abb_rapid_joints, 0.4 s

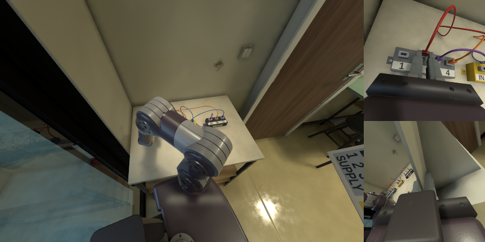R joints 41 16 31 83 -109 -93 78, 466 -265 333, 43 88 -22, 72 -48 -49, 7. L joints 123 -6 79 89 -64 -41 -151, -39 577 84, 21 75 -63, 98 -18 11, 14. Torso joints 715. Base. Head 70 52. Camera -34 71 744, 21 58 -79, 94 -34 0
T_ROB_R: MoveAbsJ [41.3,16.0,31.3,83.2,-109.4,-92.8,77.6], vmax, fine, tool0;
T_ROB_R: g_MoveTo 7.1;
T_ROB_L: MoveAbsJ [123.5,-6.0,78.8,88.7,-64.0,-41.0,-150.6], vmax, fine, tool0;
T_ROB_L: g_MoveTo 14.3;
Set_torso [714.6];
Set_base [0.0,0.0,0.0];
Set_head [69.9,52.0];

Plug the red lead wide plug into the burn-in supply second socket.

T_ROB_R: MoveAbsJ [41.4,16.2,31.5,83.2,-108.8,-93.3,77.0], vmax, fine, tool0;
T_ROB_R: g_MoveTo 0.0;
T_ROB_L: MoveAbsJ [123.8,-5.7,81.9,86.6,-60.5,-42.9,-154.3], vmax, fine, tool0;
T_ROB_L: g_MoveTo 0.0;
Set_base [0.0,-0.1,0.0];
